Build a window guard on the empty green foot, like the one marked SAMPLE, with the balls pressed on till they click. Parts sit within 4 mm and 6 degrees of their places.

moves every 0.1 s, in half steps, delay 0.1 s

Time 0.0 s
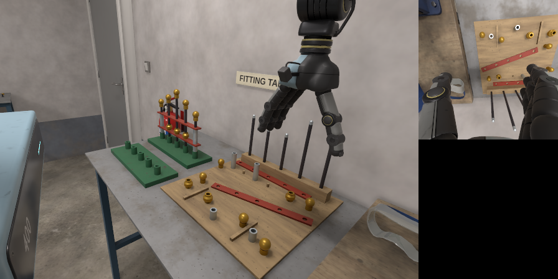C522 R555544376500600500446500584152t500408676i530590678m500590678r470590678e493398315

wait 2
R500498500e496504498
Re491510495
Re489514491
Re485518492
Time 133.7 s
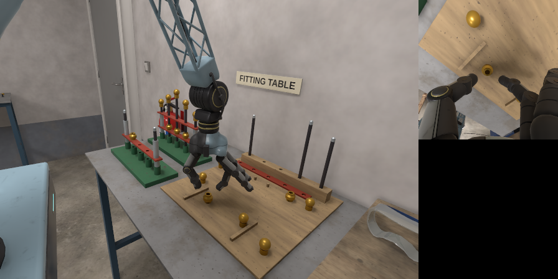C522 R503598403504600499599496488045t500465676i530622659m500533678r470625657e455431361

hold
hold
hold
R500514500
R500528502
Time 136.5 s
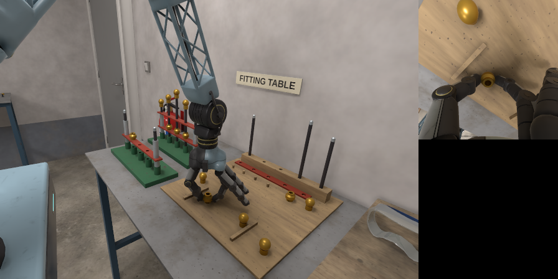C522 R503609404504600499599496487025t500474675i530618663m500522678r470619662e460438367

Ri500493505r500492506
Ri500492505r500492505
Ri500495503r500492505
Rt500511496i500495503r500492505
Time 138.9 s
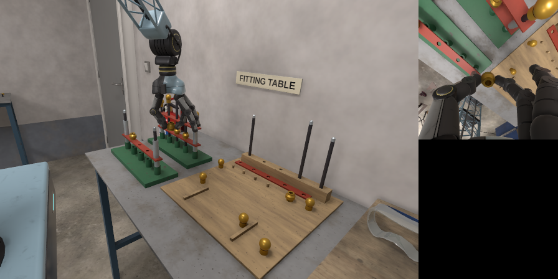C522 R465564452505600499599495487025t500474675i530595676m500522678r470595676e427430363

R400486543
R400496539
R399512537
R411542534
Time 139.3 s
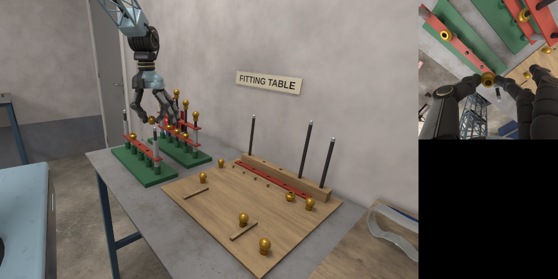C522 R444562461505600499599495488025t500474675i530595676m500522678r470595676e418432365

R425566528
R450584519
R469588511e478546537
R486574503
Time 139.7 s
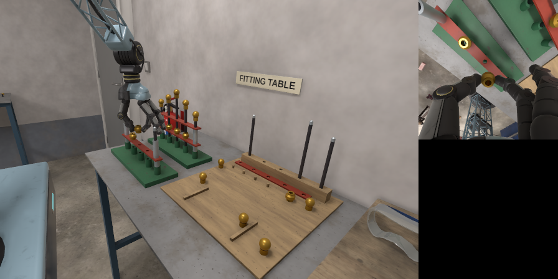C522 R431576466505600499599495488025t500474675i530595676m500522678r470595676e411440372

R496552500
R500524500
hold
hold
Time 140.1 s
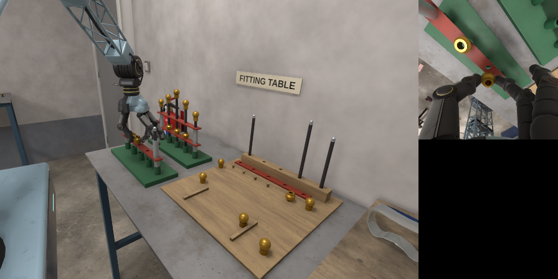C522 R429585467505600499599495488025t500474675i530595676m500522678r470595676e409446376

hold
hold
R503506510
R504512518
R504514520
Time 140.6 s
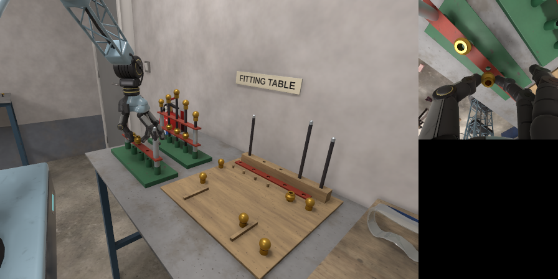C522 R430586468505600500599495488025t500474675i530595676m500522678r470595676e409447377

R501510514
R501508506
R500508502
hold
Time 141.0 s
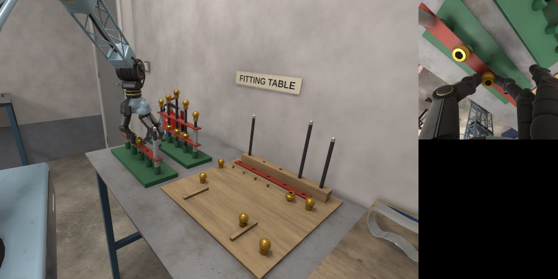C522 R430588471505600500599495488025t500474675i530595676m500522678r470595676e410450380

hold
R500500498
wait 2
Rt500506498m500491497
Rt500501500m500499500
Rt500499500m500501500
hold
Rt500499500m500500499
Rt500499500m500501500
Rt500495500i500502499m500505500r500502499
Rt500490500i500515492m500510500r500515492
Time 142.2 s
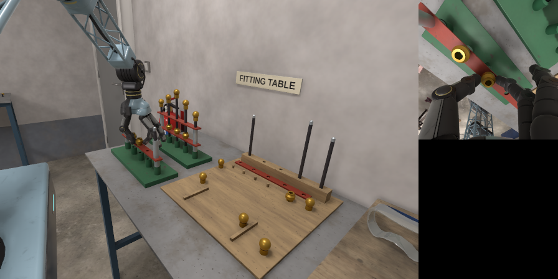C522 R430589471505600500599495488029t500472676i530595676m500525678r470595676e410450380

Rt500492500i500520489m500507500r500520489
Rt500496500i500520488r500519488
Ri500515489r500515489
Ri500510492r500510492
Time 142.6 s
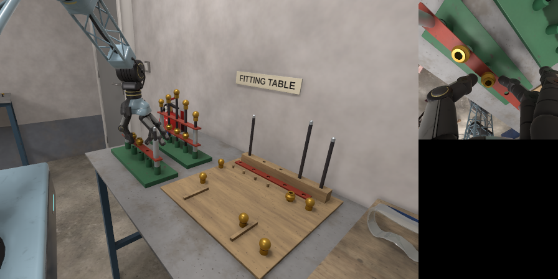C522 R430589471505600500599495488045t500464676i530614666m500533678r470613666e410450380

Rr500507494
Ri500503497
Ri500502498
hold
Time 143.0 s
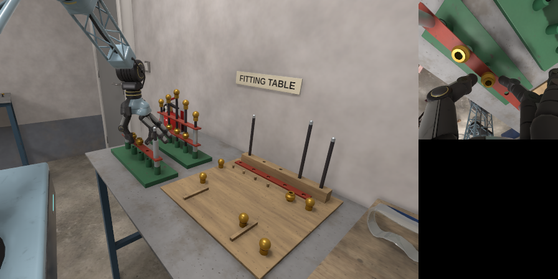C522 R430589471505600500599495488045t500464676i530624657m500533678r470624657e410450380

hold
R500478498
R502452498
R505418493500496500500
R511400489500492500500
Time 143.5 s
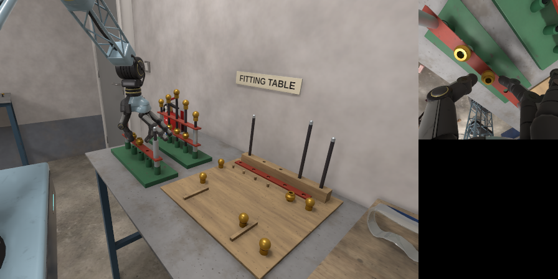C522 R430585471505600500599495488045t500464676i530624657m500533678r470624657e410448378

R520390478500486500500
R529394467500478500500
R539412454498470500500
R547432447498464500500
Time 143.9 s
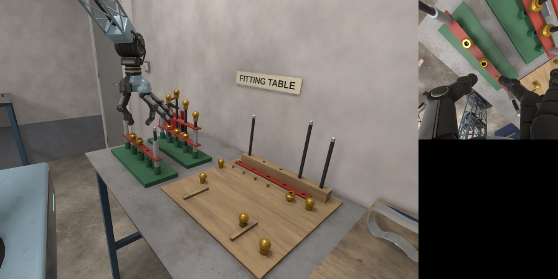C522 R435562465505600501600495500045t500464676i530624657m500533678r470624657e415433364

R550458442498460500500
R550476440500460500500
R552494440500460500500
R550504442498460500500
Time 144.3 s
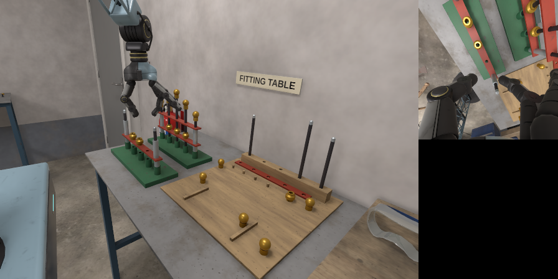C522 R444554454504600502596495527045t500464676i530624657m500533678r470624657e423424354

R552512442498460498500
R550518442498462498500
R550520440500462500500
R552520440500460500500
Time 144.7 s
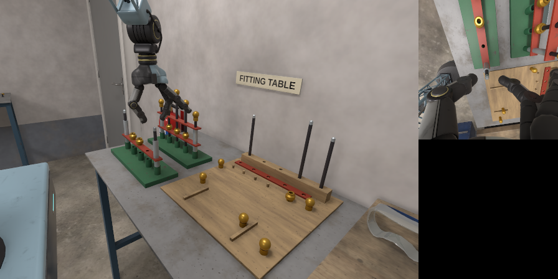C522 R453556443504600503586495550045t500464676i530624657m500533678r470624657e429420349

R552518442500460500500e529484475
R552518442500460500500
R550520444500460500500
R552520444498460500500
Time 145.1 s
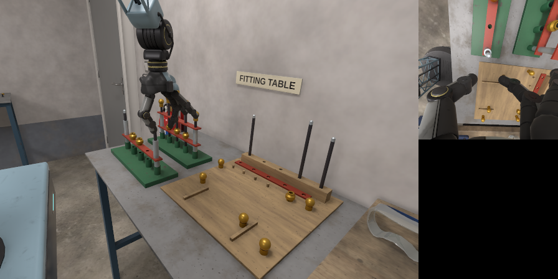C522 R464560432503600504569495572045t500464676i530624657m500533678r470624657e435417344

R555520448498462500500
R555520452500462500500
R557520454500460500500
R560520457500460500500
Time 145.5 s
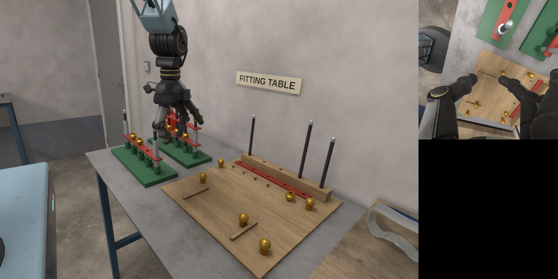C522 R476565420502600505543495590045t500464676i530624657m500533678r470624657e445415339

R560520461500460500500
R561520467500460500500
R563520469500460498500
R563520473500462498500
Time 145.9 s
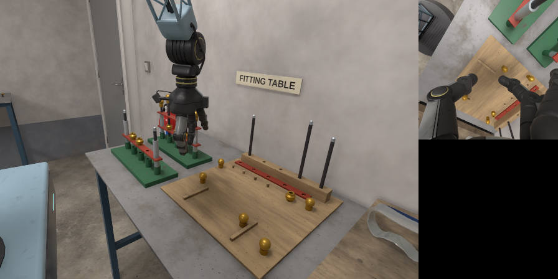C522 R487568413500600505519495598045t500464676i530624657m500533678r470624657e452416337

R566520477500462500500
R568520481500460500500
R571522484500460500500
R571520490500460500500
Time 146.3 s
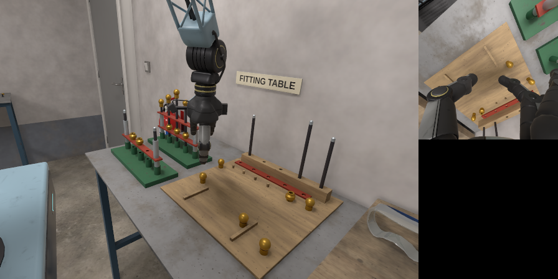C522 R502573408499600505487495599045t500464676i530624657m500533678r470624657e465419337

R572520492500460500500
R576520494500460498500
R576520498500462500500
R577520502500462500500e555528506
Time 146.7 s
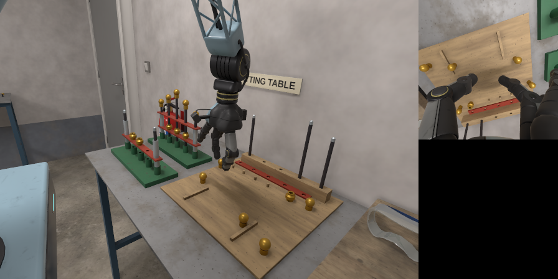C522 R514577406498600504463496593045t500464676i530624657m500533678r470624657e475422337

R577520502500460500500
R577520504502460498500
R577520504502460498500
R577522502500462500500
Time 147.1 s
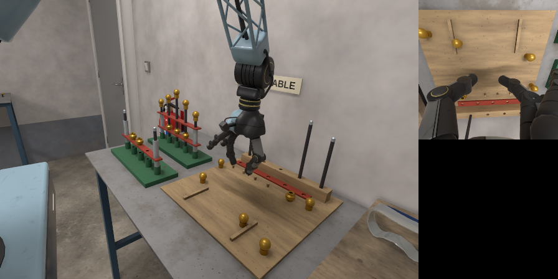C522 R530581407497600503439495579045t500464676i530624657m500533678r470624657e487429338

R577520504500462500500
R577520504502460500500
R577522504502460498500
R577524502500460498500
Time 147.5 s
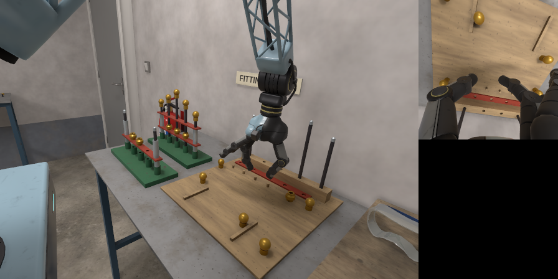C522 R547586408496600503417495555045t500464676i530624657m500533678r470624657e502439337

R577524504500460498500
R577526502502462500500
R575530502502462500500
R569532503502466500500
